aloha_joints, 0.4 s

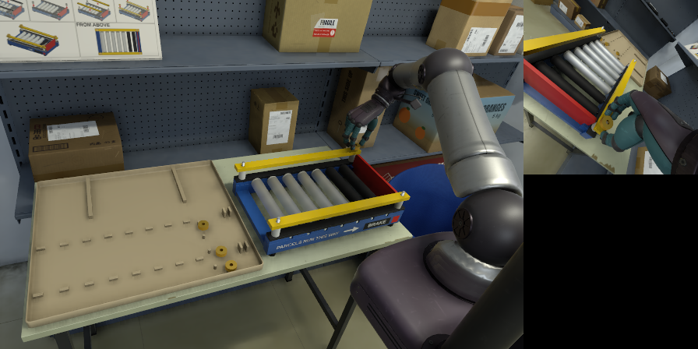R joints 24 70 -13 43 41 93 -134, 613 -198 132, 1 0 -100, -10 99 0, 30, tips 15 24 124, 24 69 126, 6 70 125, -10 41 66, -21 39 59. Torso joints 665. Base. Camera -156 539 710, 71 -38 -59, -39 -91 13
[0.413, 1.223, -0.220, 0.742, 0.719, 1.617, -2.338, 0.31, 0.015, 0.024, 0.124, 0.024, 0.069, 0.126, 0.006, 0.070, 0.125, -0.010, 0.041, 0.066, -0.021, 0.039, 0.059, 0.665, 0.000, 0.000, 0.000]

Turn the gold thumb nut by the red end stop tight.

[0.400, 1.336, -0.206, 0.514, 0.594, 1.827, -2.505, 0.22, 0.015, 0.030, 0.125, 0.024, 0.067, 0.126, 0.007, 0.067, 0.125, -0.010, 0.041, 0.066, -0.021, 0.039, 0.059, 0.665, 0.000, 0.000, 0.000]
